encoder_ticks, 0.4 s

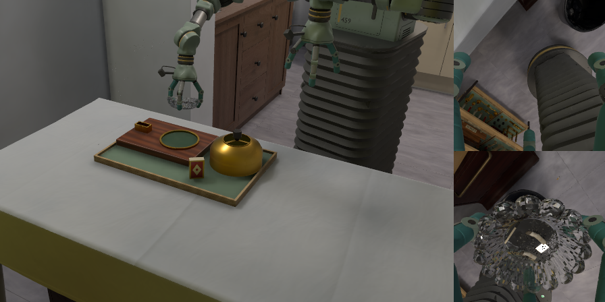R joints 53 75 -80 91 -112 57 -31, 441 -489 663, 23 13 -96, -83 -49 -26, 101, tips 0 -61 146, 50 31 145, -49 29 146. L joints 103 19 -92 103 -113 109 -41, 451 34 931, 0 0 -100, 0 -100 0, 142, tips 0 82 147, 71 -41 147, -71 -41 147. Torso joints 265. Base. Camera 1640 657 1408, -69 -53 -49, -63 78 4
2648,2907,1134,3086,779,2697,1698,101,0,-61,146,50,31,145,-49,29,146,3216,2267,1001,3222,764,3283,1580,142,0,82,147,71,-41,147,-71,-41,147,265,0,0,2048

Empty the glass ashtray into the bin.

2516,2810,1140,3091,667,2483,1928,86,0,-36,145,17,10,141,-16,9,140,3216,2267,1001,3223,764,3283,1580,142,0,82,147,71,-41,147,-71,-41,147,265,0,0,2048
